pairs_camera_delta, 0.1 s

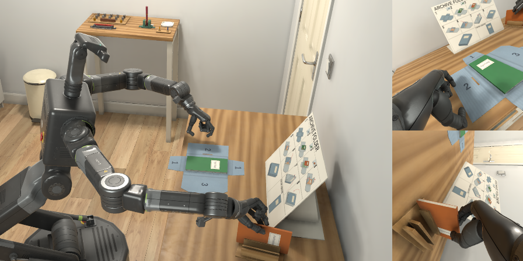R 212 309 1420, 71 69 17, 26 -48 83, 19, tips 15 30 124, 24 64 126, 6 64 125, -10 40 66, -22 39 60. L 18 27 1956, -3 98 20, -97 -8 25, 35, tips 15 -12 111, 15 -81 112, 6 -44 75, -10 -40 66, -21 -39 60. Base. Camera 1098, 5 -85 -53

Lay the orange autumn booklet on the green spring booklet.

R: position x=+0 y=+0 z=+0 grip=-1 thumb thumb_x=+0 thumb_y=+2 thumb_z=+0 index index_x=+0 index_y=-3 index_z=+0 middle middle_x=+0 middle_y=-2 middle_z=+0 ring ring_x=+0 ring_y=+0 ring_z=+0 little little_x=+0 little_y=+0 little_z=+0 | L: position x=+0 y=+0 z=+0 grip=-1 thumb thumb_x=-1 thumb_y=+0 thumb_z=+0 index index_x=+0 index_y=+0 index_z=+1 middle middle_x=+0 middle_y=+0 middle_z=+0 ring ring_x=+0 ring_y=+0 ring_z=+0 little little_x=+0 little_y=+0 little_z=+0 | base forward=+0 left=+0 turn_left=+0.0
